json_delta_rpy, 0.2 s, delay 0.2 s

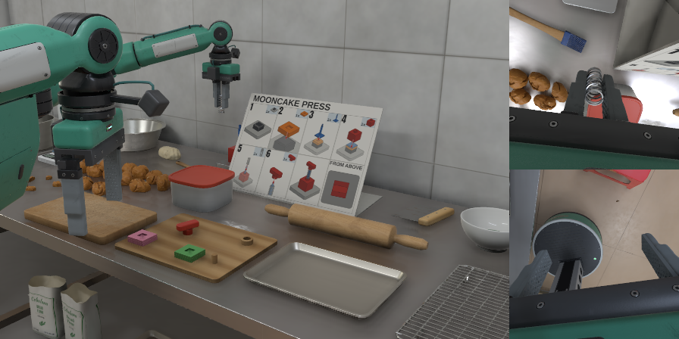R 460 -301 302, 0 0 -100, 0 -100 0, 110. L 426 736 236, 0 -1 -100, 87 -49 0, 18. Base. Camera 755 -973 575, -13 95 -30, 99 13 0

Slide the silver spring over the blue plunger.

{"left": {"position": {"x": 13.0, "y": 40.5, "z": -12.5}, "grip": 0.11}}
